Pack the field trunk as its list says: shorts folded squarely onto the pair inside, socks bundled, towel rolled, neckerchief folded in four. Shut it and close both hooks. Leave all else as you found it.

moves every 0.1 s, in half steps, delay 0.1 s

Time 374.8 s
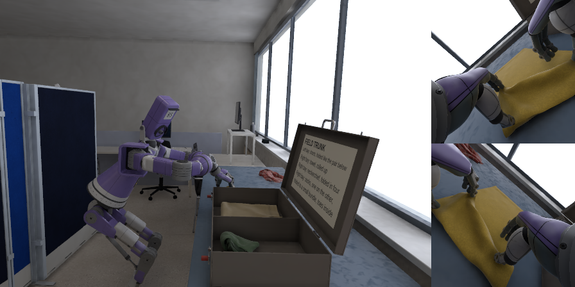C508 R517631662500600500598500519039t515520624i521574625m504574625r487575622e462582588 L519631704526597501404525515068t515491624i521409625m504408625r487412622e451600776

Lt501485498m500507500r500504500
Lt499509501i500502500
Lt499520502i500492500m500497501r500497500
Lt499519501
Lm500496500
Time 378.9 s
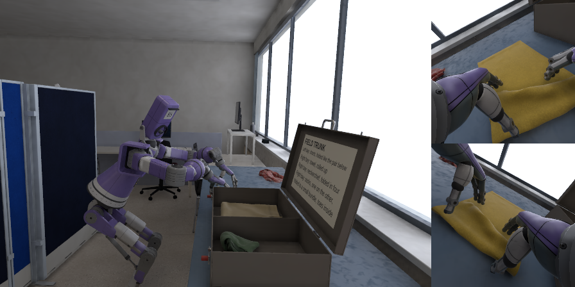C508 R509634663507598518599491511080t515500624i521594625m504595625r488595622e456587580 L521630698486597482401487507096t515512623i521396625m504394625r487393622e458597767

Rt501505500i500497500 L494512500
R498504500t500502500i500498500r500499500 L488504499500500500500
R498500500500500498500t500506500i500497500m500498500r500497500 L484502501
R498500500t501514500i500491500m500495500r500495500 L482502501500500496500
R498500500t501526498i500485500m501491499r500493500 L482502499500500496500
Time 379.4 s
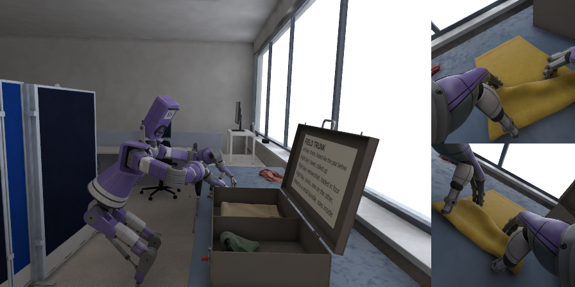C508 R509636663508598518599490511074t515503624i521591625m504592625r488593622e455588580 L519633698482597482402483507096t515512623i521396625m504394625r487393622e458598767

R496500500t502528497i500483499m501489499r500492500 L482502499
R496500500500500498500t499492500i500503500m500498500r500498500 L484500499500500498500
Rt499485501i500505500m500499501r500497500 L484500499500500496500i500501500r500502500
Rt499482501i500509500m500503501r500501500 L488504499501500490500t500499500i500499500m500501500r500501500
R500500500t500495500i500501500m500499500r500498500 L492508501499500484500t500498501i500499500m500502500r500502500
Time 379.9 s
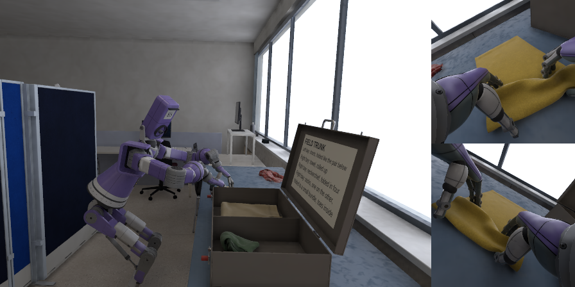C508 R509636663509598518599489511052t515516624i521582625m504584625r488585622e455588580 L514633697485597482401486506096t515512623i521397625m504394625r487394622e456599769

Rt500498500i500501500m499500500r499500500 L494510502499500482500t500493502i500502501m500503500r500506500
R498500500500500498500t500501500i500499500m500499500r500499500 L494510500501500482500t500499501i500499500m500502500r500501500
Rm500499500 L494512500501500480500
Ri500498500m500498500r500498500 L496510500499500480500t499500500i500499500m500502500r500500499
Rt500505500i500497500r500494500 L496506500t500496501m500501500r500505500
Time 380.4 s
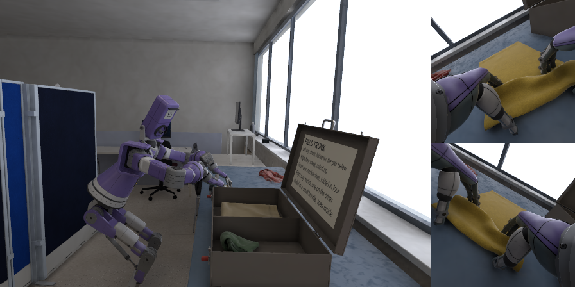C508 R508636663510598518599488511058t515511624i521583625m504584625r488584622e455589579 L513635698502598483400503506096t515509624i521398625m504397625r487397622e452603773

Rt500510500i500495500m500498500r500494500 L498504500500500496500t500488502i500505501m500503500
Rt501516498i500492499m500496499r500495500 L498502498t500498500i500503500m500504500r500502500
R500500500498500498500i500492499m500495499r500496500 L496500500t500499499i500501499m500505500r500503500
Rt500494500i500502500m500499500r500502500 Li500497498m500504500
R500500502500500498500t499490502i500504501m500500501r500502500 L498500500500500498500t500498499i500499498m500505500r500504500
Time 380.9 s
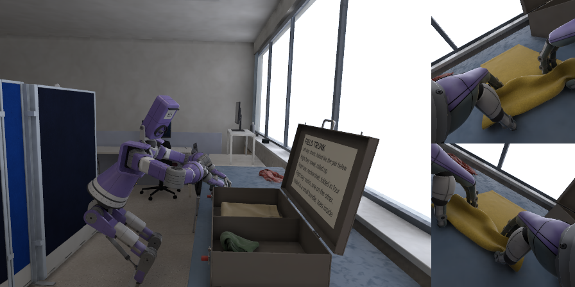C508 R508636663510598517599488511038t516524623i521575625m504579625r488577622e455589580 L512636697507598483401508506085t515503625i521405627m504401625r487402622e450604774

Ri500504501 L498500500t500497500i500497499m500501500r500502500
R500500500t500498500i500499500m500499500r500499500 L496500500t500486501i500501500m500504500r500502500
Rr500499500 Lt500497500i500499499m500504500r500503500
R500500500500500498500t500501500i500498500m500498500r500498500 L498500500t500497500i500505499m500505500r500505500
R500500500t500505500m500499500r500495500 L496500500500500498500t500502499i500506499m500501500r500503500
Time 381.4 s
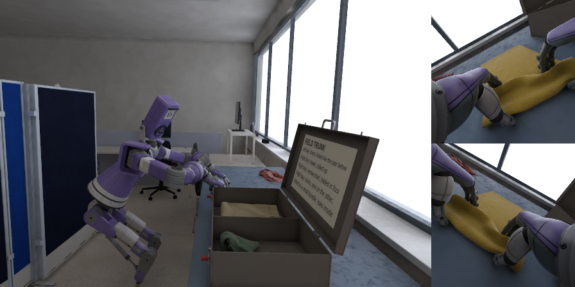C508 R508636663511598517599487511047t515516624i521578625m504578625r488578622e455589580 L512636697508598483401509506073t515494625i521404627m504407625r487406622e450604775

Rt500512499i500495500m500498500 Lt500484500i500505501m500505500r500502500
Rt501519497i500490499m500495499r500496500 L496502500500500498500t501468496i500512501m500510499r500502500
R500500500500500498500t501520495i500489498m500493498r500497500 Lt502464494i500515501m500512499r500504500e500494504
Rt501511497m500494499r500495500 L498500500t500509500i500499499m500502500r500504500
Rt500503500m500496500r500495500 L498498500500500498500t499519503i500501499m500501501r500507500
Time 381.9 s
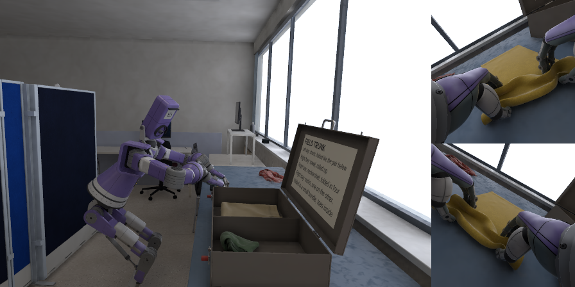C508 R508636663512598517598486511023t516533622i521569625m504573624r488573622e455589579 L511636697509598483401510506036t516469622i521418627m504418625r487411622e449604775

R500502500500500498500t499495502i500501501m500499501r500498500 L496500500t499522503
Rt499489503i500504501m500501501r500502500 L496500502500500498500t499505500i500498499m500503500r500502500
Rt499486503i500506502m500502501r500504500 L496500502500500498500i500502500m500503500r500504500
Ri500503501r500502500 L496500500500500498500t500494500m500501500r500506500
R502500500500500498500 L498502498500500498500t501482497i500511499m500504499
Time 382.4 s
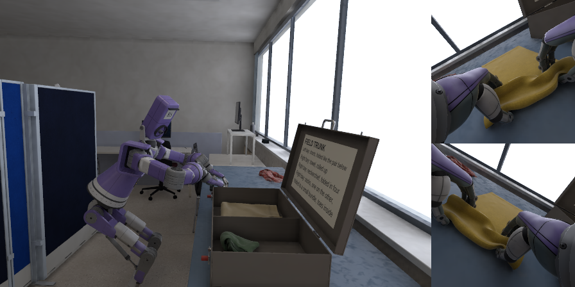C508 R508636663513598518598484511028t515528624i521570625m504571625r488571622e455589579 L510636698511598483401512506053t515486624i521416626m504420625r487417622e449604776

Rt500499500i500499500m500499500r500499500 L498502500500500498500t502469492i500517497m500508498r500504500
R500500500500500498500 L496500500500500498500t503463487i500522495m500513497r500504500
Rt500501500i500498500m500498500r500498500 L496500500500500496500t503473490i500518496m500513498r500507500
R500500500500500498500t500505499i500497499r500494500 L496500500t501489497i500510498r500509500
Rt501511498i500495499m500498499 L496500500500500496500t500498500i500507499m500504500r500508500
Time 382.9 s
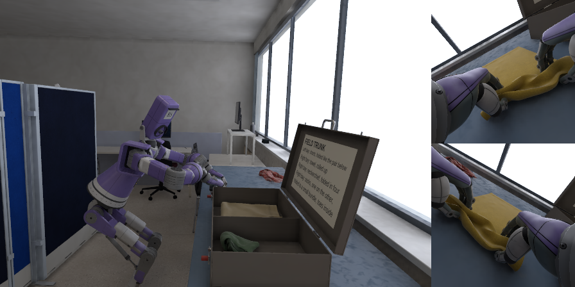C508 R509636663515597518598483511032t515523624i521570626m504571625r488571622e454590579 L509636697513598483401515506006t517455617i521435623m504432623r487426622e448605776

R500500500500500498500t501517496i500491498m500496499 L498498500500500496500t499502502i500505500m500502501r500507500
R500500500500500496500t502519494i500490497m500495498 L498500500500500496500t499503502i500504500r500505500
Rt501516495i500490498m500495499r500498500 L496500500500500496500t499505503i500503500r500502500
R500500500500500498500t500507498i500495499r500497500 L496502500500500496500t499510504i500500501m500499501r500498500
Rt499501500i500498500m500499500 L498502500500500496500t499513503i500498501m500498501r500496500
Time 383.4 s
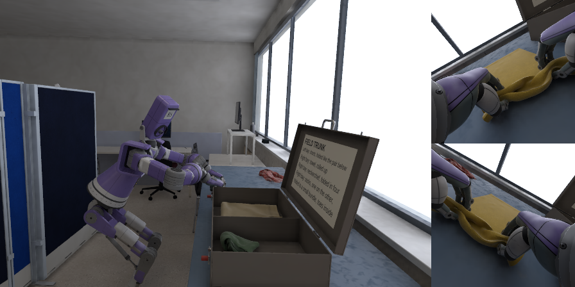C508 R509636663517597518598481511009t517540621i521562624m504566624r488565622e454590579 L509636697517597483402518506009t516460621i521436624m504435624r487436622e447605777

Rt499499501m500499500r500497500 Lt499512502i500497501
Rt499497501i500499500
Rt499496502i500500501m500500501
Rt499496502i500501501 Lt500501500
Rt499497501r500499500
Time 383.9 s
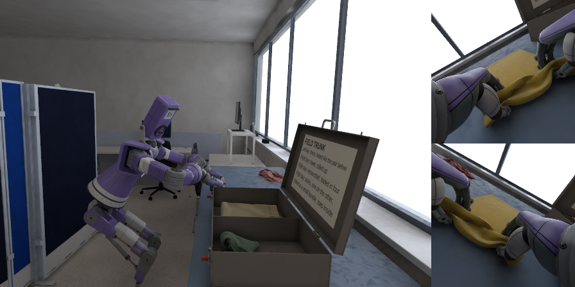C508 R509636663517597518597480511015t516534623i521563625m504566625r488561622e454590579 L508636697518597483402520506025t515473624i521433626m504433625r487432622e447606777

Rm500499500r500498500
Ri500499500
R502500498500500502500t500504499i500497499m500498499 L500500500500500502500i500502499r500504500
R506498498499500508500t501511497i500493498m500496499 L504498500498500506500t501491498i499507498m500503499r500507500
R508498499499500510500t501510497i500495498 L506498500497500508500t502479494i499513496m500506498
R504498500500500504500t500502500i500499500m500499500r500502500 L504498500t503469488i499518494m501509497
R502500500500500504500t499495501i500502501r500504500e504490502 L504498500502500506500t503472488i500516494m501509497r500502500
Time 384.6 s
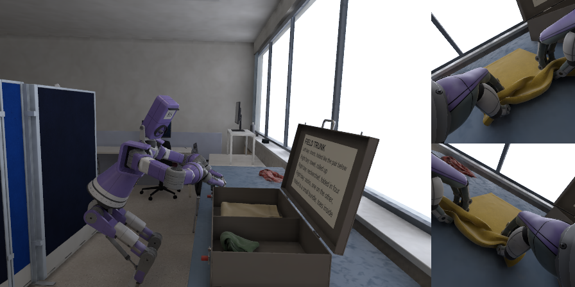C508 R510636663513598517598485511009t516537623i521560624m504563624r488559622e455589579 L509636697515597482402516506013t516465622i521439624m504436624r487438622e447605777

R502498500499502512500t499493502i500503501m500501501r500504500 L506496500501500514500t502480491i500513495r500502500
R506496500499500520500t499494501 L506496500498500522500t502485494i499512497m500504499r500503500
R508496501500500524500t499496501 L506496500498500526500t501489496i499509498m500504500r500503500
R508494501500500526500t500499500 L506494500500500526500t500494498i499507499m500503500r500503500
R506494500498500526500 L508494501500500526500t500496499i500506499m500502500r500503500
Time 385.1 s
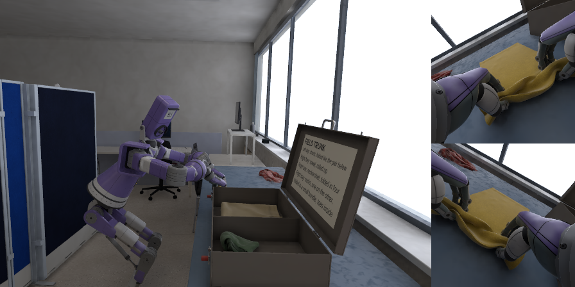C508 R510636663501599517599497511019t515530624i521563625m504564625r488564622e457586581 L510635698501598482400502506005t516460622i521441624m504440624r487442622e450603774

R506496500498500526500 L508496501500500526500t500498500i500504500
R506496498500500526500t500501500 L506496500498500524500t500499500i500503499m500501500r500502500
R508496501500500526500 L506496500498500524500t500499500i500502500m500500501
R508496501498500524500 L506496500500500526500t500499500r500501500e519482481
R506498500498500524500r500501500 L506498500500500526500t499500500i500501500
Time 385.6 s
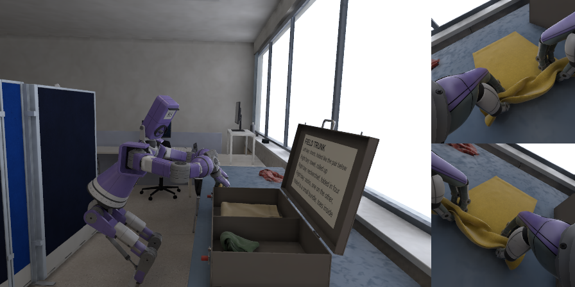C508 R511634663477596517597521511019t515530625i521564625m504564625r488564622e460583586 L511634698478596481402479506008t516464623i521442625m504441624r487445622e456600770

R506498498498500524500 L506496500500500524500t500502500i500499500m500498500r500496500
R508498501500500524500e516490525 L508496501498500524500t500504500i500496500m500496500r500492500
R510496501500500524500 L510496499498500524500t500504500i500495500r500491500
R512498499498500526500 L510500501500500526500i500496500
R512498501498500526500 L512498501500500526500
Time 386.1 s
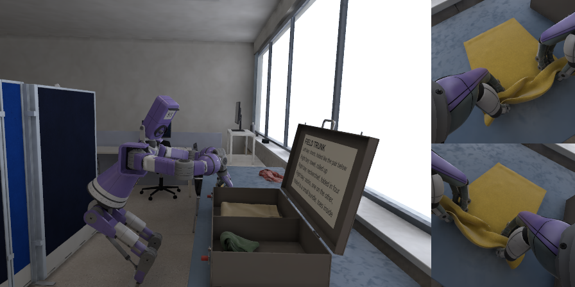C508 R512633663456588516590543511019t515530625i521564625m504564625r488565622e465582592 L512633698457588481410457506016t515469624i521438625m504437625r487438622e461597763

R512498501498500526500 L512498501500500526500
R512498501498500524500 L512500499500500524500
R512500499498500524500 L512500499498500524500
R510500499500500524500 L510500501498500524500
R508500501501500520500 L508500501501500518500
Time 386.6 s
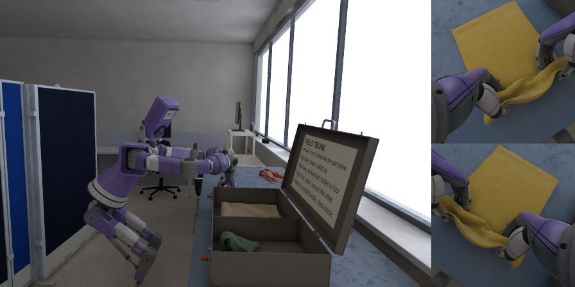C508 R514632663437576515577563510018t515530625i521564625m504564625r488565622e470582603 L514632697437575480423437507018t515470624i521436625m504437625r487436622e466594753

L504498500501500508500
hold
L500500500500500500500
hold
hold
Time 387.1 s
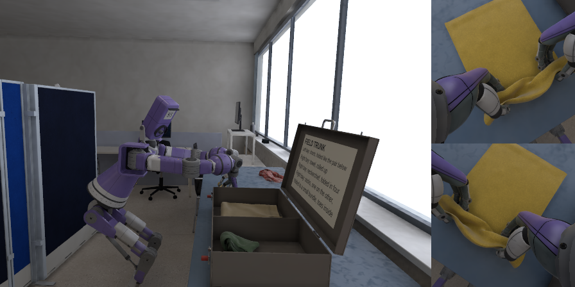C508 R515632663430570516571569511018t515530625i521564625m504564625r488565622e471582608 L515632698431569480428430507019t515470624i521436625m504437625r487436622e468592748

hold
R508498501498500494500t500498500i500502500m500502500r500501500 L508500501500500496500t500502500i500498500m500498500r500498500
R516498501499500490500t500497500r500502500 L516500499501502492500t500503500i500497500m500496500r500497500
R520498501501500488500t500496500i500503500m500503500r500503500 L518500499501502486500t500504500i500497500r500497500
R520498501501500484500t500498500 L518498499501500482500i500497500m500497500r500497500
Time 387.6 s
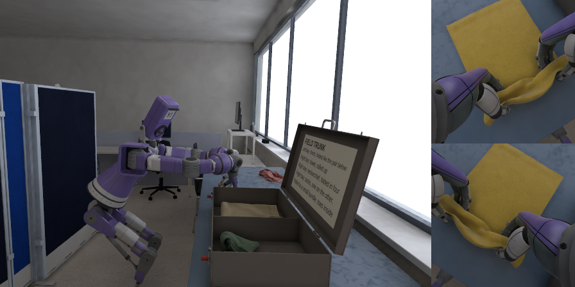C508 R517632663433572515574567510021t515529625i521565625m504565626r488565622e471582608 L517632698432571481427432507022t515471624i521435625m504435625r487434622e468592748

R518498501499500482500t500497500i500503500m500503500r500503499 L516498501501498480500t500502500m500498500
R514498501501500480500 L516498501499500480500t500503500i500497500m500497500r500497500
R514500499501502480500t500497500i500503500m500503500r500503500 L516500501499500480500
R514500499501502482500 L514500501501500482500t500503500i500497500m500497500r500497500
R514500501499500484500t500497500i500503500m500503500r500503500e495492488 L514500501501500484500
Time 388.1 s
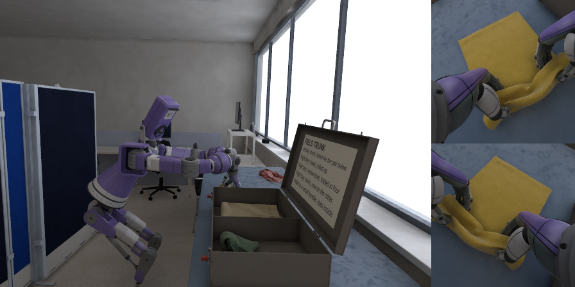C508 R522632663445582516584554510029t515525625i521569625m504569626r488569621e470582604 L522632698446582481416446507030t515476624i521430625m504430625r487430622e467593752

R514500501501500484500 L514500501499500484500t500503500i500497500m500497500r500497500
R516498501501500482500t500497500i500503500m500503500r500503500 L516500501499500482500e495498516
R518500499501500480500 L518500499501500480500t500503500i500497500m500497500r500497500
R520500499499500480500t500497500i500503500m500503500r500503500 L518498499501500482500t500503500
R516502499499500484500 L516500501499500484500
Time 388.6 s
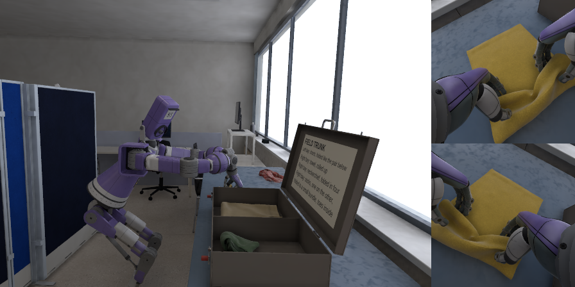C508 R527632663460590516591539510037t515521625i521573625m504573626r488573622e469581601 L526632698460590482408460507037t515479624i521427625m504427625r487426622e465593755

R510500501501500490500 L512500501499500490500
hold
hold
hold
R498504500501500492500t501498500i500502500m500502500r500502500 L498502500501500492500t500501500i500499500m500499500r500498500
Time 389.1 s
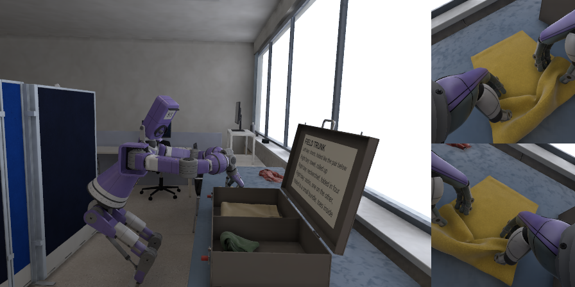C508 R529632663467593516594532510041t514519625i521575625m504575626r487575621e468581600 L529632698467593482406467507041t515481624i521425625m504425625r487425622e465593756

R496506500501500484500 L494506500501498484500t500503500i500497500m500497500r500497500
R496506500501500480500t500497500i499503500m500503500r500503500 L492506499501498480500
R498504502501500480500t500498500 L494506500502500478500i500497500m500497500r500498500
R500506500501500480500t500497500i500503500m500502500r500503500 L496506502502500478500t500503500i500498500m500498500r500498500
R498506500501500482500t500499500i500499500m501499500r500499500 L496506500499500482500t501500500i500501500m500501500r500500499
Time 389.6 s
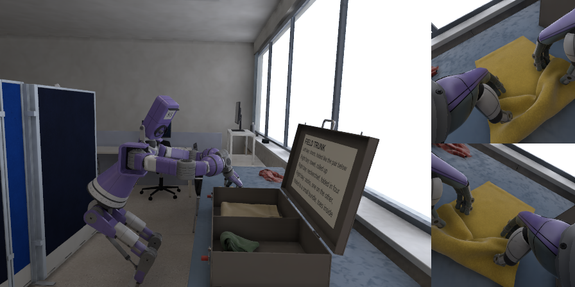C508 R529634664481597517598517511047t515516625i521578625m503578626r487579621e466582595 L528634698482597483402483506047t514484624i521422625m504422625r487422622e462596761

Rt500501500i500499500r500499500 L496502500499500490500i500501500m500501500r500501500
R498502500t500503500i500497500m500497500r500497500 L498502500500500496500t500497500i500503500m500502500r500503500
Rt500505500r500494500 Lt500497500r500506500
Rt500510498i500495499m500497499r500494500 L498502500t500493500i500504500m500502500
R498500500t501515497i500492499m500495499r500495500 Lt500497500m500504500r500502500
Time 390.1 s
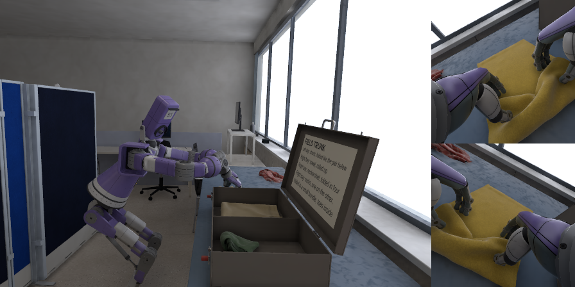C508 R529634663487598517599511511042t515518625i521576625m504576626r487575622e465583592 L528634698489598483401490506043t515482624i521424625m504423625r487426622e460598764

Rt501514497i500492499m500495499r500496500 L498500500t500497500i500503500m500501500r500503500
R498500500t501510498i500494499m500496499r500497500 Lt500500501i500502500m500501500r500502500
R498500500t500506499i500495499m500496499r500496500 L498500500t500497500i500505500m500505500r500504500
R498500500t500505500i500496500m500496500r500496500 L498500500t500496500m500505500
R498500500 L498500500t500495500i500505500m500505500r500504500
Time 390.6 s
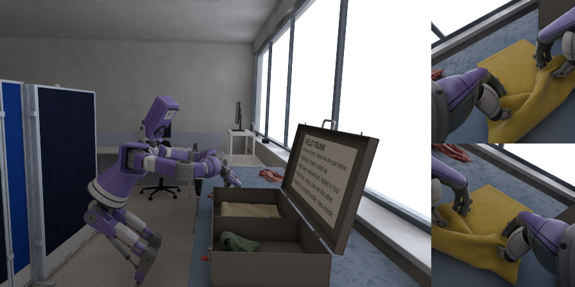C508 R529634663487598517599511511018t516534621i521566624m504569624r487568621e464583592 L527635698489598483401490506034t515478624i521430626m504428625r487430622e460598764

R498502500t500504500i500496500m500497500r500496500 L498500500t500496500m500504500
R498502500t500505499i500495499m500496500r500496500 L498500500500500502500t500499500m500501500r500505500
R498500500t500505499i500495499m500496500r500496500 L498500500t500494499i500505499m500502500r500505500
R498500500t500505499i500495499m500496500r500496500 Lt500496500i500505500m500504500
R498500500t500505499m500497499 L498500500
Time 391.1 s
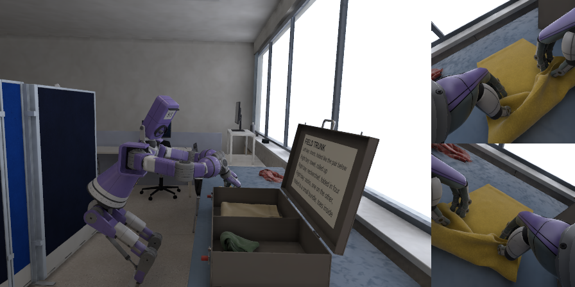C508 R528635663487598517599511511010t516538622i521562624m504564624r487563622e464583592 L527635698488598483401489506023t515472624i521436625m504433625r487436622e459598764

R498500500500500502500i500495499m500497499r500497500 Lt500498500m500505500
Rt501505498m500497499 Lt500496499i500502499m500501500r500504500
Ri499495499r500498500 Lt500490497i500506498m500502499r500505500
Ri499495499m500497500 Lt501487496i499508497m500503498
Rt500505499 Li499506498m500503499
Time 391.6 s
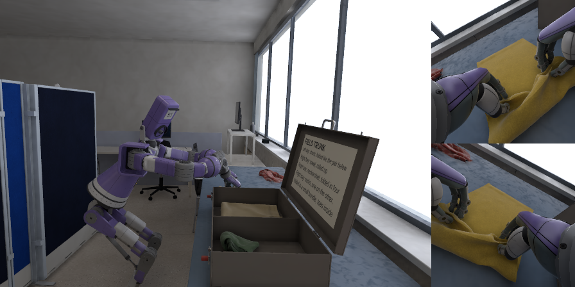C508 R528635663486597517599512511007t516539622i521561624m504561624r487559622e464583592 L527635698488598483401489506009t515464623i521442624m504438625r487441622e459598764

Rr500499500
Ri500495499
Rt501504499r500498500 Lt501495499r500501500
Rt500502500i500496499 Lt500497500i500503500
Rt500499501i500498500m500499500 L498498500t500499500i500502500
R496492498t500498501i500499500e498488496 L496492502t500501500i500502500r500501500
R492484495498498498500t500498501r500498500 L492484505t500502501i500501500m500500501r500502500
R490478495 L490478505t500502501
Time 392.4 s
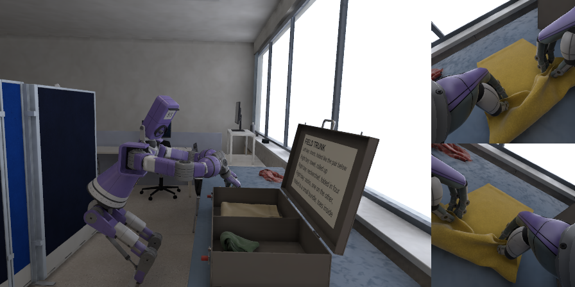C508 R528634663486597517599512511009t516537623i521561625m504561625r487557622e464582592 L526634698488598483401489506005t515462622i520443624m504440624r487443622e459598765

R490478497t500499500 L490478501500502502500t500502501i501500500
R490476499 L492478499
R490478499t500499500 L490478499r500501500
R486482501500500504500 L488480501500500502500t500501500
R484486501500500506500 L486486499500500506500e500486506
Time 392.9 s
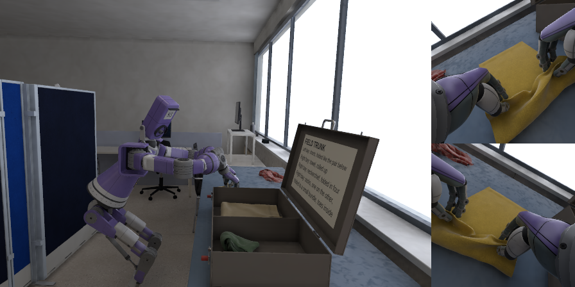C508 R525628663487598516599511511010t515535624i521561625m504560625r487556622e463579590 L524628698487598483401488507008t515464623i521443625m504440625r487445622e459596766

R484488499501500508500 L484488499499500508500t500501501
R484488499501500508500 L484488499499500508500
R484488499499500508500 L484488499499500508500t500501500
R484488501500500506500 L484490501500500506500t500503500i500495501m500498500r500493500
R486488499500500506500 L484488501500500506500
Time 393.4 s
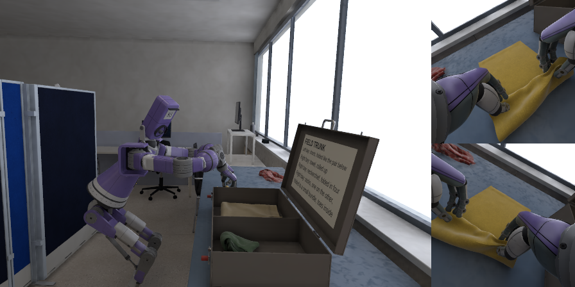C508 R520625663481597517598517511011t515534624i521560625m504560625r487556622e463578589 L519625698481597482402482507009t515466624i521443625m504440625r487446622e459593767

R490492499 Lr500493500
hold
R500500500500500502500
hold
hold
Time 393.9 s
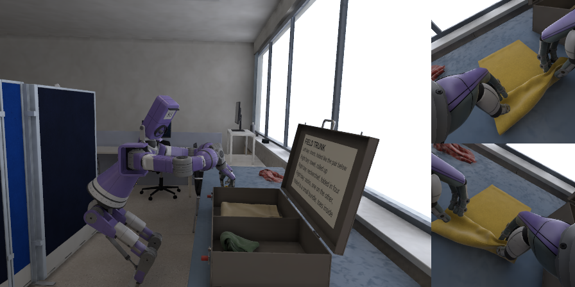C508 R518623663478596517597520511011t515534624i521560625m504560625r487556622e463577589 L517623698479596482402480507015t515468624i521438626m504438625r487438622e459592767

Rt500502500 L500502502500500496500t500503500i500497500m500498500r500497500
Rt500506499i500497499m500498500 L500502502501500490500m500497500
Rt501511497i500494498m500497499 L502502502501500486500t500505500i500496500m500496500r500495500
Rt501513496i500493498m500496499 L502502502501500486500t500502500r500498500
Ri500493498r500499500 L502502500501500486500t500504500i500496500m500496500r500496500
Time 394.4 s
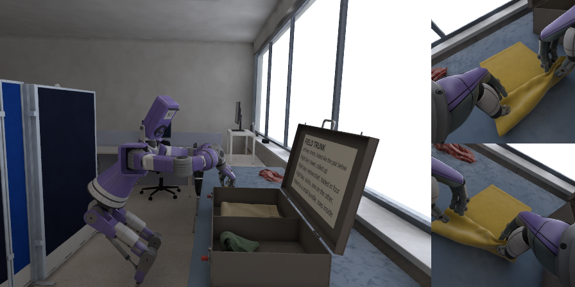C508 R518623663478596517597521511007t515537624i521560625m504559625r487556622e463577589 L518623699485597482401486506021t515471624i521435626m504435625r487434622e458593769

L502502500501500486500t500502500i500498500m500498500r500498500
Ri500493498 L502502500499500488500t500505500i500495500m500495500r500495500
Rt501511496m501497499r500499500 L504502500499500490500t500503500i500498500m500498500r500498500
L504502500501500492500t500506500i500495500m500494500r500494500
Ri499493498 L504502500501500492500t500502500i500498500m500498500r500498500
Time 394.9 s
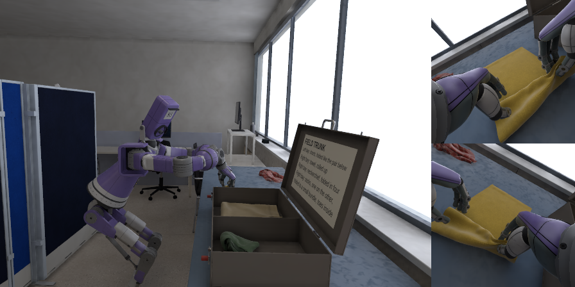C508 R518623663478596517597521511005t515539623i521559625m504558625r487555622e463577589 L519624699496598482400497507032t515476624i521429626m504430625r487429622e456595771

L502502500501500492500t500506500i499494500m500494500r500494500
L504502500501500492500t500502500i499498500m500498500r500498500
Rm500496499 L504504500500500494500t500506500i500494500m500494500r500494500
L504504500500500494500t500502500i500498500m500498500r500498500
Ri500492498 L504502500500500494500t501506500i500494500m500494500r500494500
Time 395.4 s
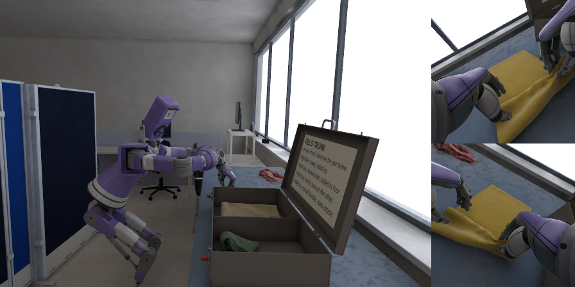C508 R518623663478596517597521511005t515539623i521559625m505558625r487554622e463577589 L520625699503598483400504507043t514482624i521424626m504424625r487423622e455596772

Rr500499500 L504504500t501502500i500498500m500499500r500499500
L502512500500500502500t500504500i500496500m500496500r500496500
Rt501512496 L502518500500500506500i500498500m500499500r500498500
L502520500499500508500t500503500m500498500
L502522500499500510500i500499500m500498500r500498500
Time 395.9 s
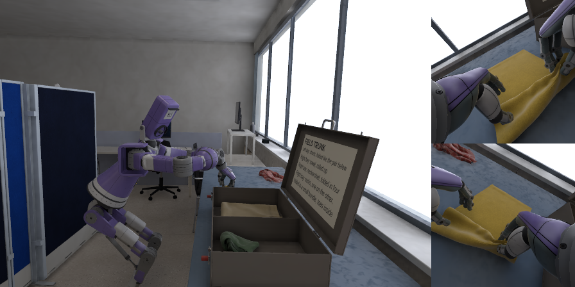C508 R518623663478596517597521511005t516538624i521558625m504557625r487554622e463577589 L521627699503598483400504506054t515487624i521419626m504419625r487418622e455597772

Rr500499500 L500522500499500510500i500499500
Ri499492497 L500522500499500508500t500501500
L500522498499500508500t500501500i500499500
L502520498499500508500
Rm500496499 L502514500
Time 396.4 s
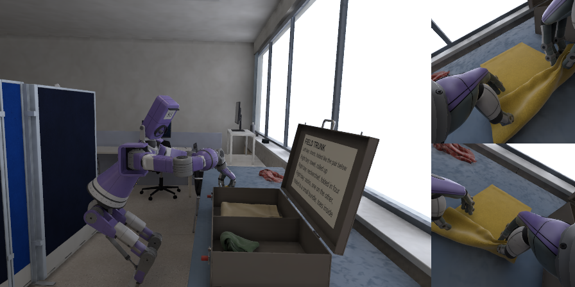C508 R518623663478596517597521511005t515538624i521558625m504557625r487553622e463577589 L521633699495598482400496506057t515489624i521417626m504417625r487416622e455599770

hold
hold
Lt500498500i500502500m500502500r500502500
Lt500495500m500501500r500506500
Lt500497500m500502500r500502500
L498500500t500498500r500505500
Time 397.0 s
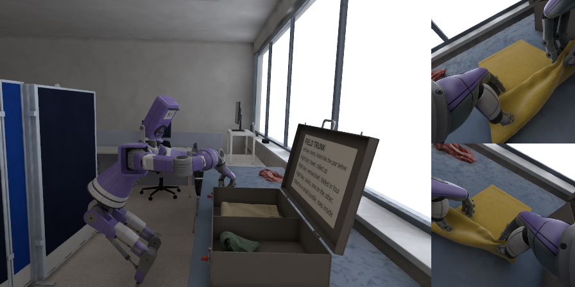C508 R518623663478596517597521511004t515538624i521558625m504557625r487553622e463577589 L521635699493598482400494507055t515488624i521418626m504418625r487418622e456599770

Lt500494500i500504500m500503500r500504500
Lt500499500i500501500m500501500r500502500
Lt500495500i500503500m500502500r500502500
Lt500499500i500502500m500502500r501500500
Lt500497500m500501500r500503500
Lt500492499i500506499m500503500r500504500
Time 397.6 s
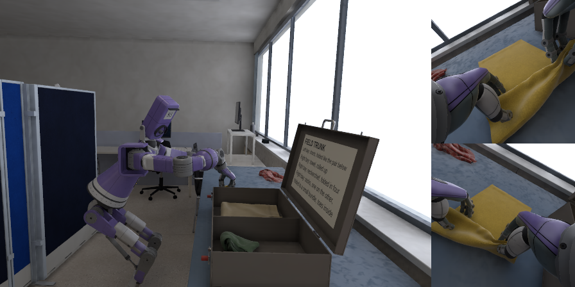C508 R518623663478596517597521511004t515538624i521558625m504557625r487553622e463577589 L521635699493598482400494506045t515482624i521422626m504421625r488423622e455600770

Lt501486498i500509499m500504499
Lt501487498i500509499m500505499r500503500
L498500500t501490498i500507499m500506499r500504500
Lt500494499i500505499m500505500r500505500
Lt499511502i500496501m500501501r500499500
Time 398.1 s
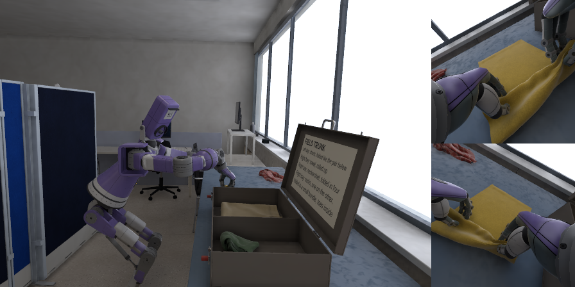C508 R518623663478596517597521511004t515538624i521558625m504557625r487553622e463577589 L520635699493598482400494507021t516467622i521433624m504428624r487429622e455600770

Lt499510502i500497501m500500501r500499500
Lt499505502i500498501r500502500
Lt500494500i500503500m500501500r500505500
Lt500490498i500505499m500502499
L498500500t501490498i500505499m500503499r500503500
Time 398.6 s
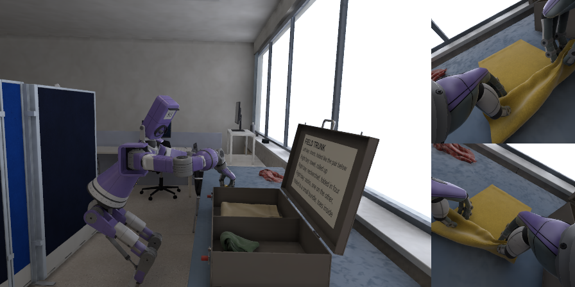C508 R518623663478596517597521511004t515538624i521558625m504557625r487553622e463577589 L520635699493598482400494506025t515471624i521432625m504429625r487433622e455600770

L498500500500500502500t501492498i500505499m500503499r500502500
Lt500494499
L500500500t500494498i500504499m500503500r500502500
Lt500495498i500504499m500503500r500502500
Lt500496499m500503500r500502500
